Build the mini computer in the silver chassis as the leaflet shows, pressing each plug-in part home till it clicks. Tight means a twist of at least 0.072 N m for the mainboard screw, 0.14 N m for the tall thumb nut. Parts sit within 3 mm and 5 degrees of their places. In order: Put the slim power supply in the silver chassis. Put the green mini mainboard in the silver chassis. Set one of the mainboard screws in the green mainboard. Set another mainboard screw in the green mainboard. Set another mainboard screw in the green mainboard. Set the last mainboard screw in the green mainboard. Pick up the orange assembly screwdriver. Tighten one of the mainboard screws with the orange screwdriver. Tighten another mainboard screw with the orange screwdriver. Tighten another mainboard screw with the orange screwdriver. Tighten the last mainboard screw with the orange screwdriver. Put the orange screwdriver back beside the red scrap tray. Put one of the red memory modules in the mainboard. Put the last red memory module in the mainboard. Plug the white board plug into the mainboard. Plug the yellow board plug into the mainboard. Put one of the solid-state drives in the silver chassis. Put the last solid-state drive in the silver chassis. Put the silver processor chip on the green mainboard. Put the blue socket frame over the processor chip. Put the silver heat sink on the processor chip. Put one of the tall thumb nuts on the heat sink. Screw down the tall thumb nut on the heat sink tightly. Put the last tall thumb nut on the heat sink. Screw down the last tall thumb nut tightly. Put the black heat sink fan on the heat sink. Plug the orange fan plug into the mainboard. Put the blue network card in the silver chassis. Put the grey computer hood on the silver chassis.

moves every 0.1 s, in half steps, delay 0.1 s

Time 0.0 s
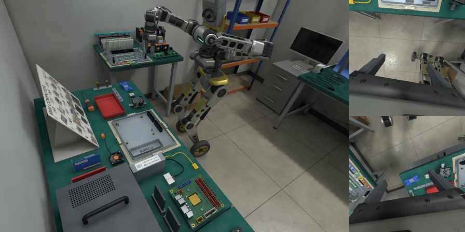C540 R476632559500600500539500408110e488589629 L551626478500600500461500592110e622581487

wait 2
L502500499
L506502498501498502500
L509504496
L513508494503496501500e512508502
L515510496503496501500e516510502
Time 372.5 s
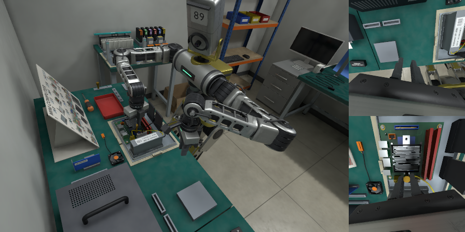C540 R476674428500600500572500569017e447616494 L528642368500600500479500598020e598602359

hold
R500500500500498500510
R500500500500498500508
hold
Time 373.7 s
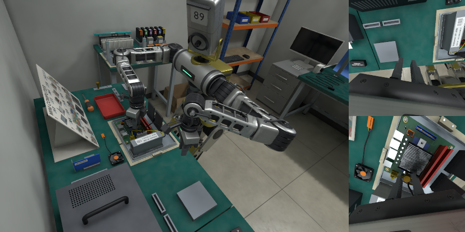C540 R476674428500600500511500599025e447616494 L528642368500600500479500598020e598602359

R500500500500388500500
R500500500500388500500
R500500500500388500500
R500500500500390500500
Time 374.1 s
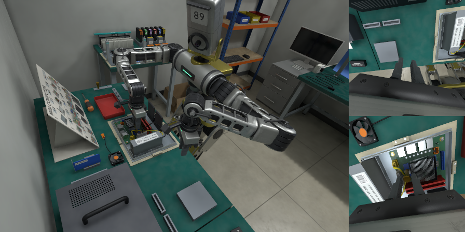C540 R476674428500600500434500575025e447616494 L528642368500600500479500598020e598602359

R500500500500390500500
R500500500500388500500e500490500
R500500500500388500500
R500500500500388500500
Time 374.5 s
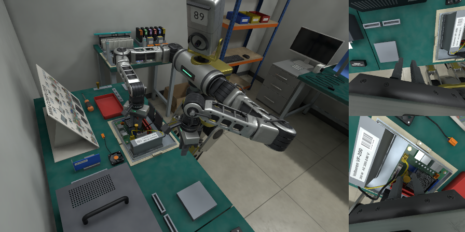C540 R476674428500600500400500501025e447614494 L528642368500600500479500598020e598601359

R500502500500388500500
R500500500500388500500
R500500500500390500500
R500500500502390499500
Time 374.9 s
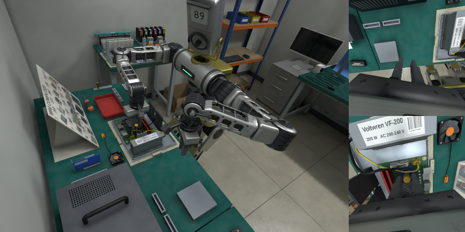C540 R476674428500600500432500427025e447614494 L528642368500600500479500598020e598601359

R500500500502388499500
R500500500500388500500
R500500500500388500500
R498500501500388500500
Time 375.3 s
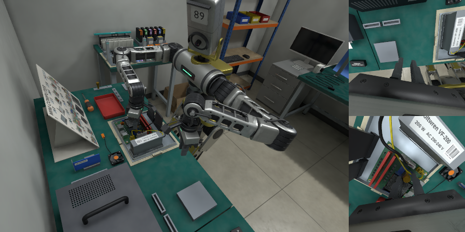C540 R476674428500600500508500400025e447614494 L528642368500600500479500598020e598601360

R500500500500390500500
R500500500500392500500
R500500500500406500500
R500500500500426500500
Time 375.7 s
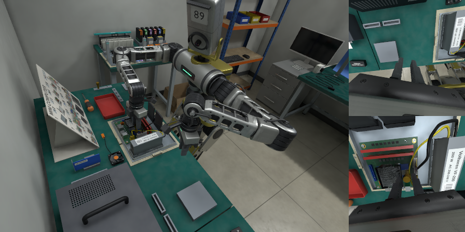C540 R476674428500600500578500437025e447614494 L528642368500600500479500598020e598601360

R500500500500458500500
hold
R500498500500498500500
R500498500500500500492
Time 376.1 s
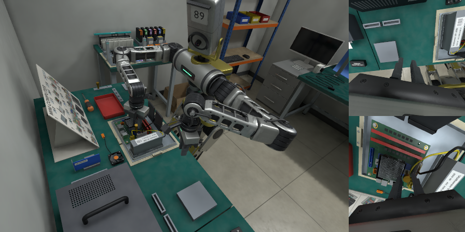C540 R476674428500600500592500460025e447614494 L528642368500600500479500598020e598601359

R500500500
R500500500500500500492
hold
R500500500500506500492
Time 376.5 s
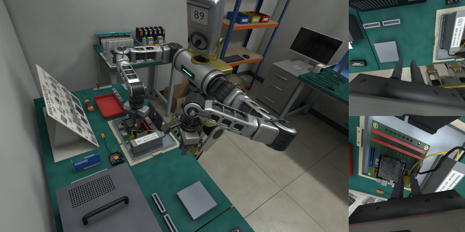C540 R476674428500600500592500460017e447614494 L528642368500600500479500598020e598601359

R500500500500530500500
R500500500500558500500
R500500500500584500500
R500500500500602500500
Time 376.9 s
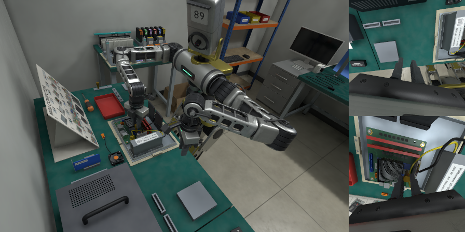C540 R476674428500600500576500434017e447614494 L528642368500600500479500598020e598601359

R500500500500610500500
R500500500500612500500e500498500
R500500500500612500500
R500502500500610500500
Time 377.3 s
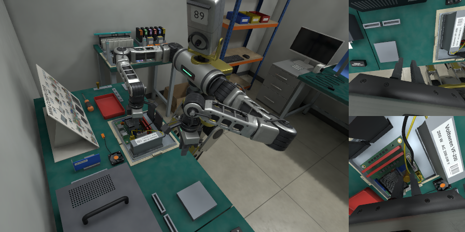C540 R476674428500600500504500400017e447614494 L528642368500600500479500598020e598601359

R500500500500610500500
R500500500500612500500
R500500500500612500500
R500500500500612500500
